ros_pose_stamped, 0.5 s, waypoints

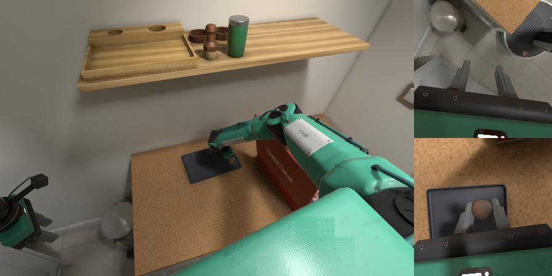R 644 -405 72, 2 -47 -88, -100 -4 0, 31. L 446 289 368, 4 -11 -99, -94 -35 1, 44. Base. Head -24 48. Camera 129 -31 916, 61 -27 -75, -41 -91 0
right_pose: {position: {x: 0.6437, y: -0.4046, z: 0.0724}, orientation: {x: 0.700, y: -0.672, z: 0.175, w: 0.167}}
right_gripper: {position: 0.0310}
left_pose: {position: {x: 0.4457, y: 0.2888, z: 0.3680}, orientation: {x: 0.820, y: -0.570, z: 0.047, w: 0.036}}
left_gripper: {position: 0.0437}
base: {forward: 0.0000, left: 0.0000, turn_left: 0.000}
head: {pan: -0.418, tilt: 0.839}

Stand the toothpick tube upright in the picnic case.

right_pose: {position: {x: 0.7101, y: -0.4101, z: 0.1523}, orientation: {x: 0.768, y: -0.592, z: 0.193, w: 0.146}}
right_gripper: {position: 0.0210}
left_pose: {position: {x: 0.4454, y: 0.2884, z: 0.3683}, orientation: {x: 0.820, y: -0.570, z: 0.047, w: 0.036}}
head: {pan: -0.417, tilt: 0.841}
